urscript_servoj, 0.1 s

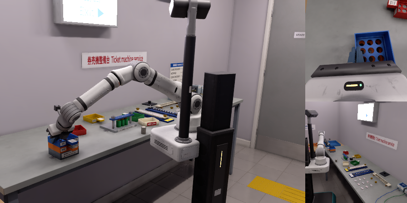R joints -91 57 65 -49 57 -79, 182 730 86, 62 19 -76, 30 -95 1, 2. Torso joints 512. Base. Camera -1088 1024 576, 81 -54 -22, -55 -84 4
servoj([-1.5949, 0.9896, 1.1420, -0.8504, 0.9901, -1.3715])
rq_move(249)
set_torso([0.512])
set_base([0.000, 0.000, 0.0000])

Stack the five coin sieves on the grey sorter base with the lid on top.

servoj([-1.5930, 0.9912, 1.1405, -0.8418, 0.9866, -1.3780])
rq_move(254)
set_base([0.000, 0.000, -0.0005])
